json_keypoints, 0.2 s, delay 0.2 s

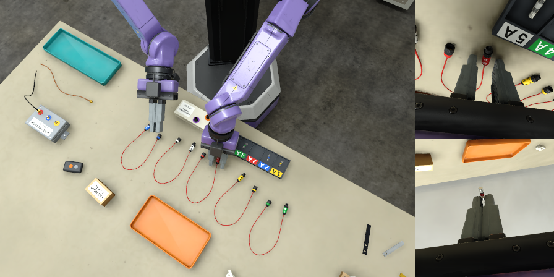R 596 -249 171, 88 -13 -46, 18 98 7, 4. L 652 -98 18, 36 -12 -93, 31 95 0, 24. Camera 931 -84 955, -35 -4 -93, 4 100 -6
{"right": {"points": [490.9, -233.3, 226.3, 594.1, -260.5, 170.2, 598.4, -236.8, 171.9]}, "left": {"points": [609.5, -83.9, 129.6, 658.9, -77.0, 18.3, 645.4, -118.6, 18.3]}}

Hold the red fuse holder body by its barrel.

{"right": {"points": [490.9, -233.6, 226.3, 594.5, -258.8, 170.4, 598.1, -239.2, 171.8]}, "left": {"points": [609.2, -84.0, 128.9, 655.1, -88.3, 17.6, 648.9, -107.3, 17.6]}}
